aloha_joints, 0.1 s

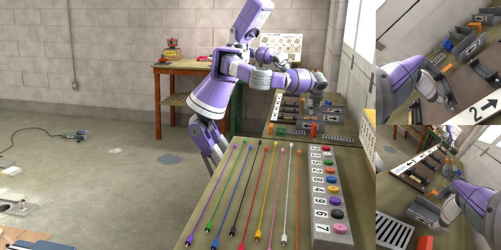R joints 109 59 -90 93 120 -65 -63, 486 -202 974, 0 1 -100, 3 100 1, 68, tips 15 5 124, 24 89 126, 6 88 125, -10 40 66. L joints 114 102 -96 136 64 -55 38, 380 342 989, 0 0 -100, -100 7 0, 64, tips 15 -7 124, 24 -86 125, 6 -86 125, -10 -42 56. Torso joints 446. Base. Camera 397 -2095 1499, -27 91 -31, 96 29 0
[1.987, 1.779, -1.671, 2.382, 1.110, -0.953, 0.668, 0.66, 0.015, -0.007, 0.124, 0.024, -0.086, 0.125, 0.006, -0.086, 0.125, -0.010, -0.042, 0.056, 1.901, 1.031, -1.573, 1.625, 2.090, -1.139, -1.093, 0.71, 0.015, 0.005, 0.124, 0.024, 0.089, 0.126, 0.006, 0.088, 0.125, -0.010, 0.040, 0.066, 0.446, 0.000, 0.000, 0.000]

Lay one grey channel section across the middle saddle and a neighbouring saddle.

[1.998, 1.799, -1.763, 2.367, 1.016, -0.921, 0.739, 0.51, 0.016, -0.029, 0.122, 0.023, -0.075, 0.124, 0.006, -0.076, 0.124, -0.010, -0.042, 0.056, 1.891, 1.027, -1.577, 1.618, 2.091, -1.134, -1.100, 0.71, 0.015, 0.005, 0.124, 0.024, 0.089, 0.126, 0.006, 0.088, 0.125, -0.010, 0.040, 0.066, 0.449, 0.000, 0.000, 0.000]
